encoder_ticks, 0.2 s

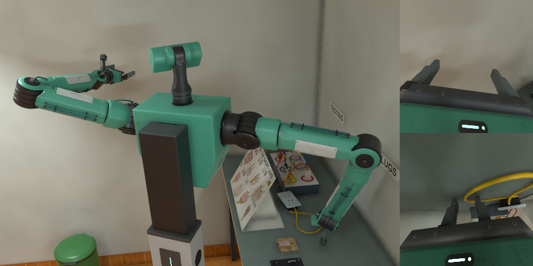R joints 27 86 -107 106 -81 -40 -27, 305 -507 15, 76 17 -63, -22 98 0, 35. L joints 54 137 -52 138 -26 -9 -51, 420 499 636, 100 -3 -7, -5 -97 -22, 110. Torso joints 761. Base. Camera -1217 -631 1165, 83 37 -42, 38 -92 -7
2355,3027,834,3251,1131,1593,1742,35,2667,3605,1455,3622,1756,1945,1467,110,761,0,0,2048

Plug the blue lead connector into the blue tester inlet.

2355,3023,834,3249,1138,1599,1736,35,2665,3606,1458,3622,1758,1944,1468,110,760,0,0,2048
